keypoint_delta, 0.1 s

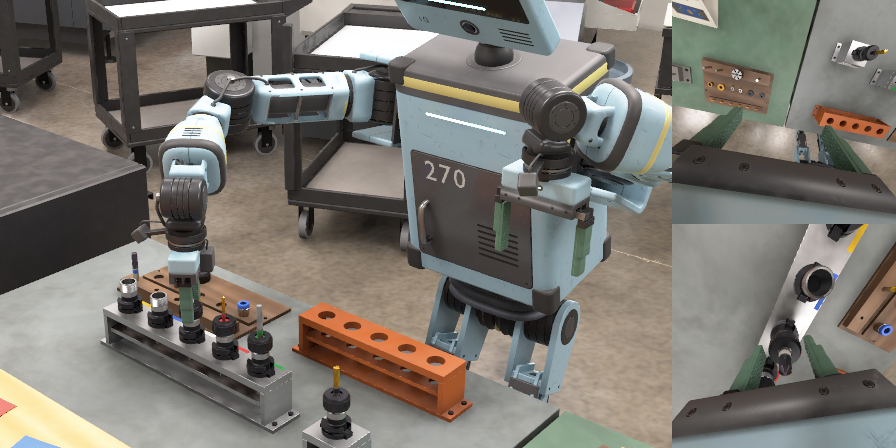R -251 875 1635, 0 100 1, 4 -1 100, 54. L 284 620 1319, 0 100 1, -76 -1 65, 110. Base. Camera 1021, 0 40 92, 100 0 0

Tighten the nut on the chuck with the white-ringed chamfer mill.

R499500501500500504503500495 L500500500 B500500500
